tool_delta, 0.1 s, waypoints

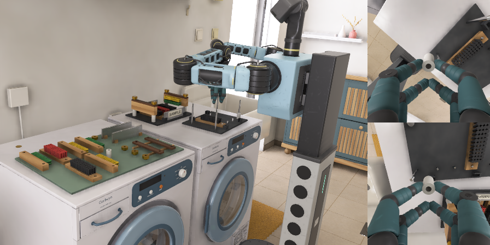R 184 403 1926, 0 100 0, -62 0 -78, 13, tips 19 -14 130, 19 14 131, -19 7 127, -19 -5 127. L 180 404 1629, 0 100 0, -12 0 99, 13, tips 18 14 130, 19 -15 131, -19 -5 128, -19 6 128. Base. Camera 1420, 2 30 95, 100 -6 0

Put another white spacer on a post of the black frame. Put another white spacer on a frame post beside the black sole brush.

R500500500500500499488t500513495i500478490m500489494r500510494 L500500500500500501487t500486494i500522490m500513493r500487493 B500471499
